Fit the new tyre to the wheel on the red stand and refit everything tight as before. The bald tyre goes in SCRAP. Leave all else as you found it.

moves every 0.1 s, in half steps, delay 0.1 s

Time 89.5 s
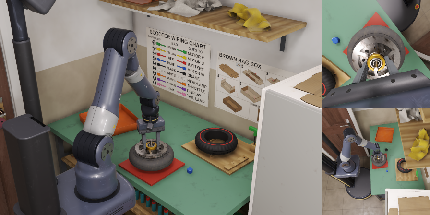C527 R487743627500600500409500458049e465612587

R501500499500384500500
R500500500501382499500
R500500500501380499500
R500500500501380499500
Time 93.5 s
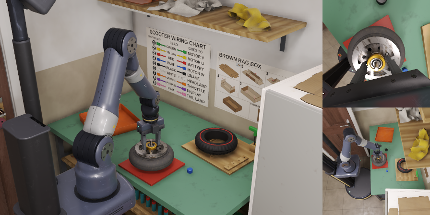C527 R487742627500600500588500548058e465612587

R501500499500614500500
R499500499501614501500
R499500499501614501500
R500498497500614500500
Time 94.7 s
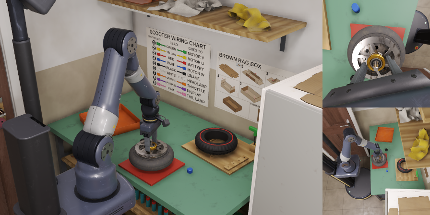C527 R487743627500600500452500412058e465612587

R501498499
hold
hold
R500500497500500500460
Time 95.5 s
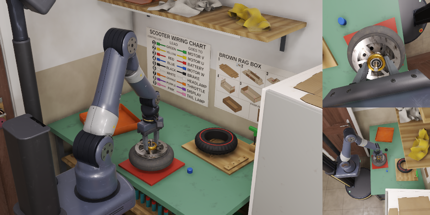C527 R487743627500600500429500430049e465612587

R500498497500452500490
R500500497501410499490
R500500497501388499500
R499500499501386499500
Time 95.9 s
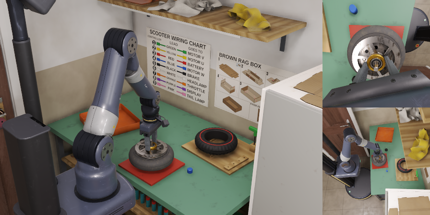C527 R487743627499600500466500406049e465612587

R499500499501384499500
R499500499501384499500
R499500499501388499500
R500500500500386500500
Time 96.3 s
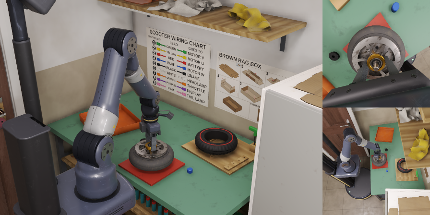C527 R487743627500600500550500413049e465612587

R500500500500386500500
R499500499500386500500
R499500499500386500500
R499500499500388500500
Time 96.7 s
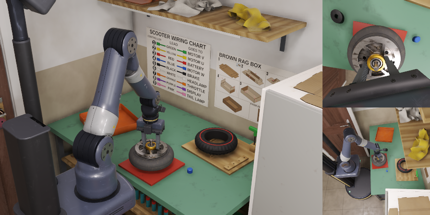C527 R487743627500600500600500492049e465612587

R499500499501386499500
R499500499501386499500
R499500499501388499500
R499498499501388499500
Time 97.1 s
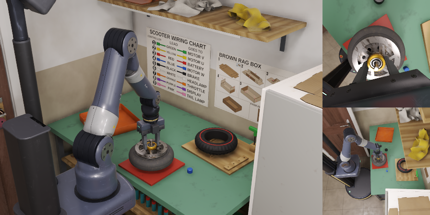C527 R487743627499600500579501561049e465612587

R499500499501384499500
R499500499501384499500
R499500499501384499500
R499500499501386499500
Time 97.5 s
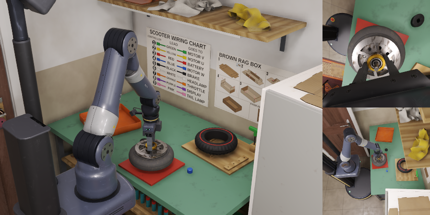C527 R487742627499600499505501600049e465612587

R499500499501388499500
R499498499503394500500
R499500499501432501500
R499500499501474501500
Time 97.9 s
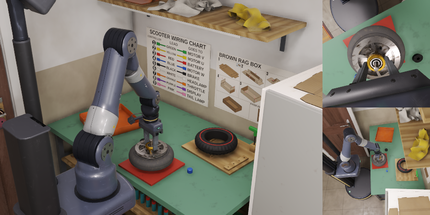C527 R487742627500600500433500574049e465612587

hold
hold
R499500499501500501510
R499500499501500501509
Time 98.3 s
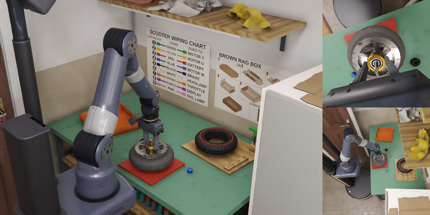C527 R487742627500600500429500571049e465612587

hold
R501498499
R501498499500508500500
R501498499500548500500
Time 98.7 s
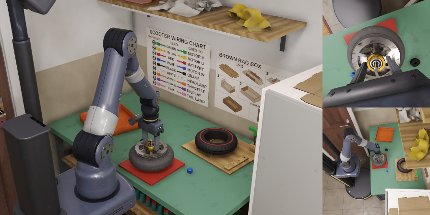C527 R487742627499600500430499571058e465612587

R499498499500590500500
R499500499500612500500
R500500497500614500500
R501500499500614500500
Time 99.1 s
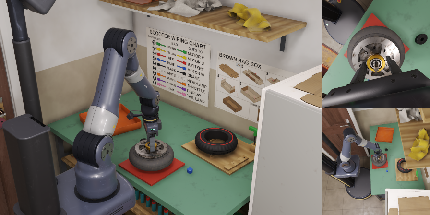C527 R487743627500600500489500599058e465612587

R501498499500614500500
R499498499501614501500
R499498499501616501500
R500500497499614501500
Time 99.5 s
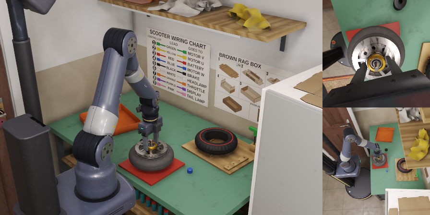C527 R487742627500600501568500574058e465612587

R501500499499614501500
R501500499500612500500
R500498497500614500500
R499498499501614501500
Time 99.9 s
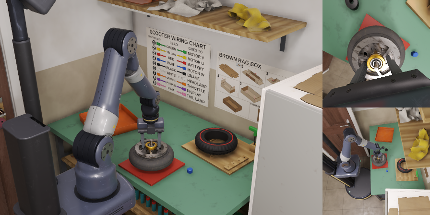C527 R487743627500600500600500498058e465612587

R500500500501614501500
R501500499500616500500
R500500497500616500500
R499498499500614500500
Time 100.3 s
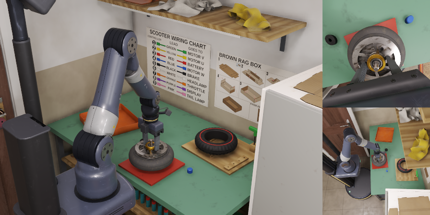C527 R487743627500600500563500422058e465612587

R499498499500612503500
R501498499501614501500
R501500499500614500500
R500500497500614500500
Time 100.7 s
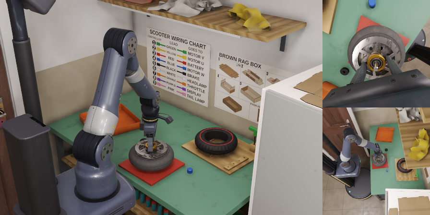C527 R487742627500600500483500401058e465612587

R499500499500606500500
R500498497500568500500
hold
R501500499501504501500
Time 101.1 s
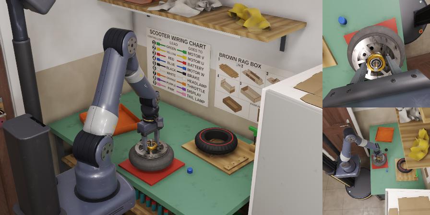C527 R487743627500600500429500429058e465612587

R500500500
hold
R499498499500500500460
R500498497500500500460
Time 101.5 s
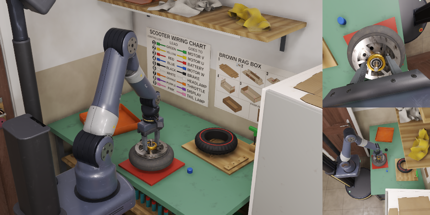C527 R487743627499600500429500430057e465612587

R500498497500500500460
R500500497500500500490
R500500497500492500490
R500498497499452499490
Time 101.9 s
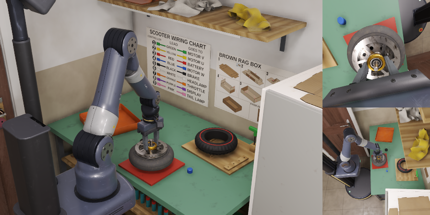C527 R487743627499600500429500429049e465612587

R500498497500408497500
R501498499500390497500
R501498499500388500500
R501498499500384500500
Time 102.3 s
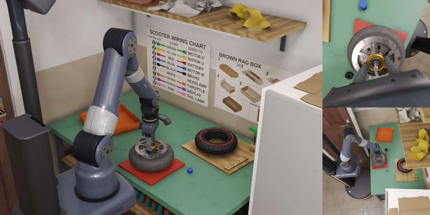C527 R487743627500600500488500401049e465612587

R501498499501386499500
R501498499501386499500
R500498500500388500500
R500498500500386500500
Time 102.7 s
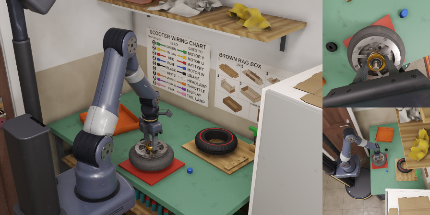C527 R487742627500600500567500426049e465612587

R500498500501384499500
R500498500501386499500
R500498500499388499500
R500498500499388499500
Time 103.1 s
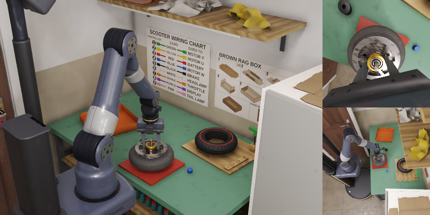C527 R487742627500600500600500502049e465612587

R500498500501386499500
R500498500501386499500
R500498500501386499500
R500498500501386499500
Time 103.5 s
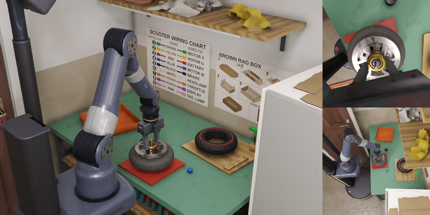C527 R487742627500600500564501577049e465612587

R499498499501386499500
R499498499501386499500
R499498499501386499500
R499498499500388500500
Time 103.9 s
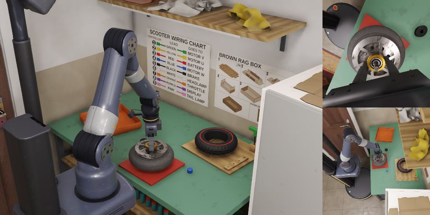C527 R487742627500600500483500599049e465612587

R499498499500394500500
R499498499500432500500
hold
hold
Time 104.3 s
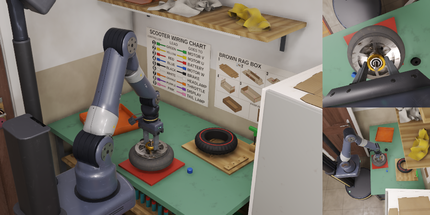C527 R487742627500600500430500571049e465612587

R499498499500500500500
R499498499500500500510
R499498499500500500509
hold
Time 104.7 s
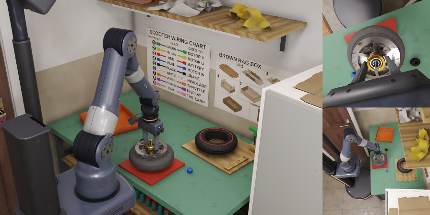C527 R487742627500600500429500571058e465612587

hold
R500500497500508500500
R500500497501548501500
R500500497501592501500
R501498499500612500500
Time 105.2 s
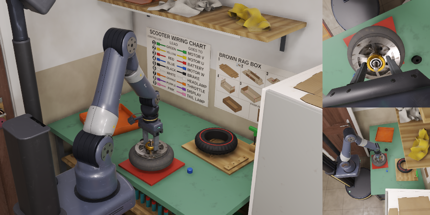C527 R487742627500600500441500581058e465612587

R501498499500616500500
R499498499500616500500
R499500499500616500500
R500500497500614500500
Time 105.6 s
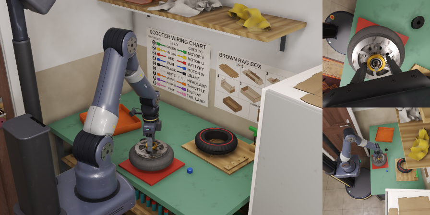C527 R487742627500600500523500597058e465612587

R501500499501616501500
R501498499501618501500
R500498497500616500500
R500498497500616500500
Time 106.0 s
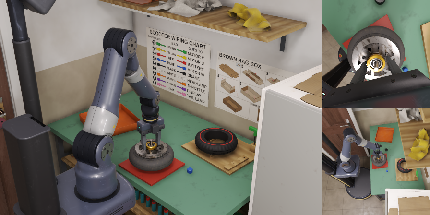C527 R487742627500600500589500546058e465612587

R499500499500616500500
R499500499501616501500
R499500499501616501500
R501498499500616500500
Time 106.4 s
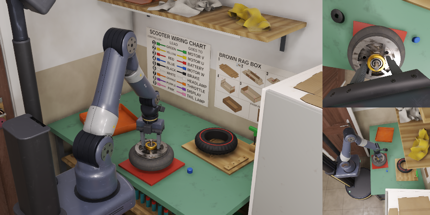C527 R487742627500600500592500461058e464612587

R501498499500616500500
R500500497501614501500
R500500497501616501500
R500498497500618500500
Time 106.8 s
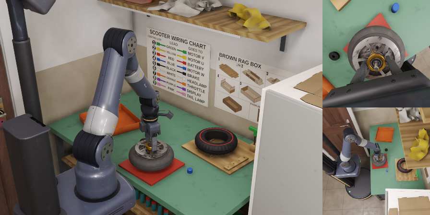C527 R487742627500600500530500405058e465612587

R499498499500616500500
R500498500501616501500
R501500499501614501500
R500500497500616500500
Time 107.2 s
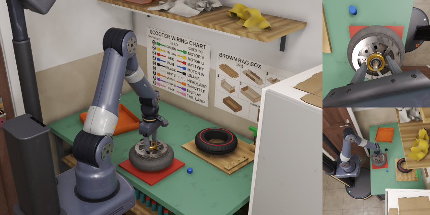C527 R487742627500600500446500416058e465612587

R499500499500608500500
R499498499500568500500
R501498499500524500500
hold
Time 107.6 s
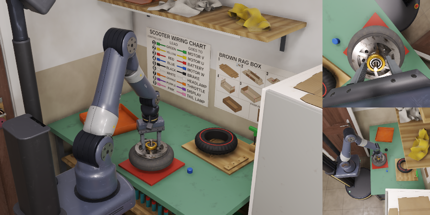C527 R487742627500600500404500473058e465612587

hold
R499500499500500500460
R499500499500500500460
R500498497501500499460
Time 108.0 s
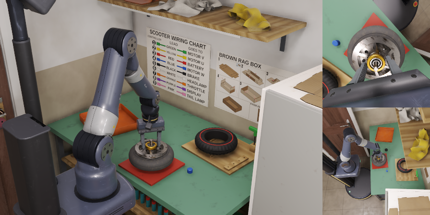C527 R487742627500600500403500475053e465612587

R500498497500500500460
R500498497500492500490
R500498497500450500490
R500498497500406500490
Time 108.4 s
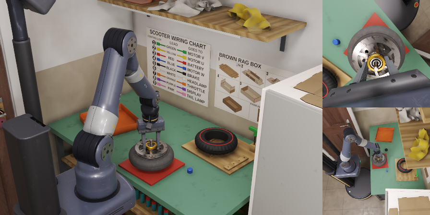C527 R487742627500600500405500468049e465612587

R500498497500388500500
R500498497500384500500
R500498497500384500500
R500498497499384499500
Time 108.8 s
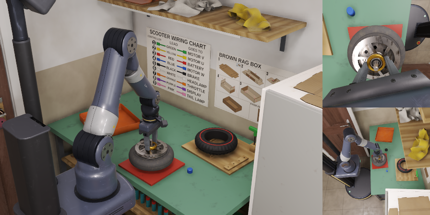C527 R487742627500600500460500408049e465612587

R500498497500384497500
R500498497500384500500
R501496499500386500500
R501496499500384500500
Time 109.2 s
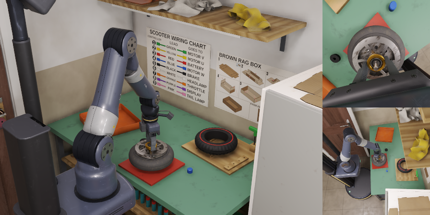C527 R487742627500600500544500410049e465612587

R501496499499384499500
R501496499500382497500
R501496499501384499500
R500496500499386499500
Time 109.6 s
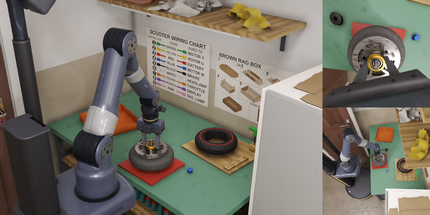C527 R487742627500600500597500477049e465612587

R499496499500384497500
R500496497501382499500
R500496497501384499500
R499494499500382497500
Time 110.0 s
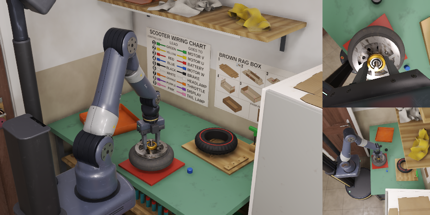C527 R487742627499600500581501559049e465612587

R499494499500384497500
R500496497501384499500
R500500497500384500500
R500500497500384500500
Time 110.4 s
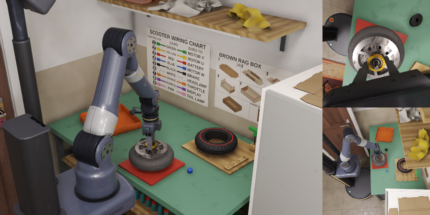C527 R487742627500600500506500600049e464611586

R500498500499386499500
R500498500499394499500
R499498499500430500500
R500500497
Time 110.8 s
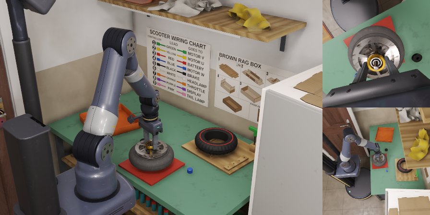C527 R487742627500600500433501574049e464611586

hold
hold
R500486497
R500470497
